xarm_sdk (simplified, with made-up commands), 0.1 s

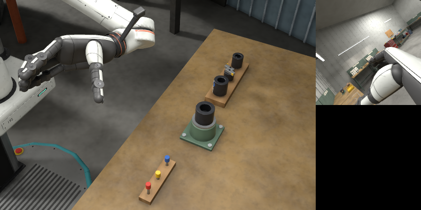R 556 -142 466, 36 -93 -12, -88 -38 28, 136, tips 21 -15 175, 30 148 177, 6 149 178, -18 150 173, -40 147 146. Base. Camera 1049 -607 1043, -34 62 -70, 88 48 0
arm.set_servo_cartesian([556.1, -141.8, 466.2, 112.4, -72.4, -0.3])
arm.set_gripper_position(850)
arm.move_thumb(21.2, -15.5, 175.3)
arm.move_index(29.9, 148.4, 177.0)
arm.move_middle(5.6, 149.1, 178.0)
arm.move_ring(-17.8, 149.7, 172.7)
arm.move_little(-39.9, 147.0, 145.9)
base.move(0.0, 0.0, 0.0)

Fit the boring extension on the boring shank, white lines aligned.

arm.set_servo_cartesian([556.0, -141.0, 466.2, 112.3, -72.5, -0.2])
base.move(0.0, 25.0, 0.0)
